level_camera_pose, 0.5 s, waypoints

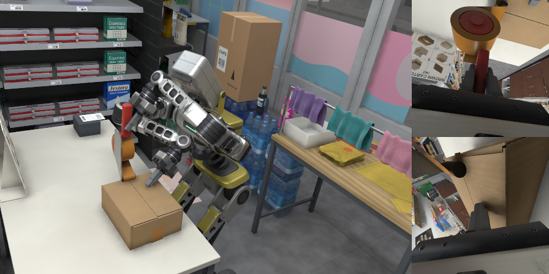R -117 839 1185, -54 56 -62, 48 82 32, 0. L -218 630 1238, -52 78 -34, 56 2 -83, 22. Base. Camera 956, 5 46 89, 99 -12 0
R471710546446556438548582532000 L446657559448578466556502417022 B500500500

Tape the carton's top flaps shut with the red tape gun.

R471711546446558439549581534000 L453658548444578473556512418000
